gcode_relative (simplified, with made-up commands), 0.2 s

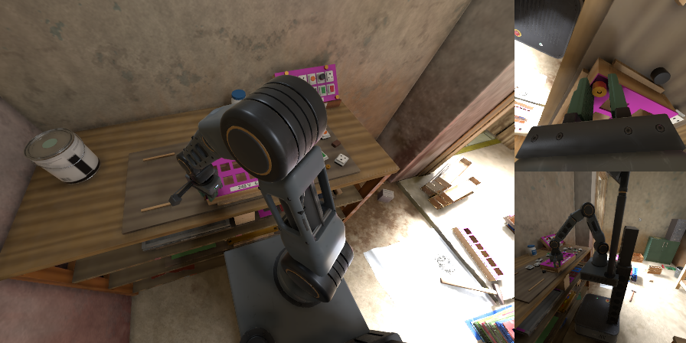R 374 202 77, 0 0 -100, 75 66 0, 24. Base. Camera 9 145 677, 55 -17 -82, -30 -96 0

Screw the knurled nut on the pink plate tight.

G91 G1 X0.0 Y-0.7 Z-0.1 A-0.1 B0.0 C0.6 S0.0
